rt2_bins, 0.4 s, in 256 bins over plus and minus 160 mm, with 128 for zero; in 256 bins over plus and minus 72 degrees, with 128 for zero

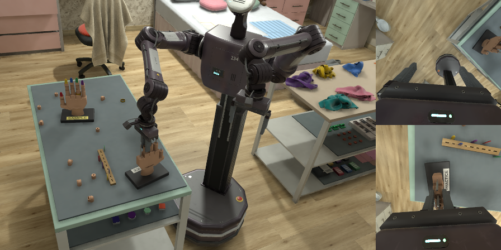R 592 -137 1021, 0 0 -100, -39 -92 0, 20. L 526 246 1266, 0 0 -100, 0 -100 0, 110. Base. Camera 1552 471 1978, -74 -33 -59, -47 88 10

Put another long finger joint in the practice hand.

0 128 128 127 128 128 128 179 128 128 128 128 128 128 0 128 128 128
